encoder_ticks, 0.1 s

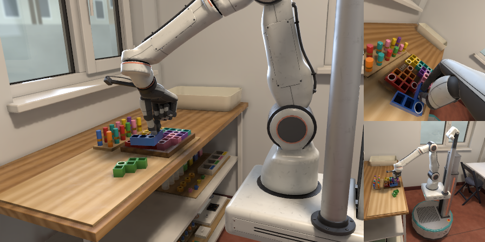R joints -11 4 118 -66 80 92, 525 -59 95, 2 -4 -100, 12 -99 4, 0, tips 21 54 176, 23 77 178, 9 64 89, -14 60 80, -31 60 72. Torso joints 355. Base. Camera -63 840 426, 46 -85 -27, -89 -46 -5
1925,2091,3396,1296,2954,3097,0,21,54,176,23,77,178,9,64,89,-14,60,80,-31,60,72,355,0,0,2048

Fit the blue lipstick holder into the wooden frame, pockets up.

1965,2077,3419,1293,2977,3115,0,22,65,173,25,66,174,9,64,89,-15,60,80,-31,60,72,355,0,0,2048
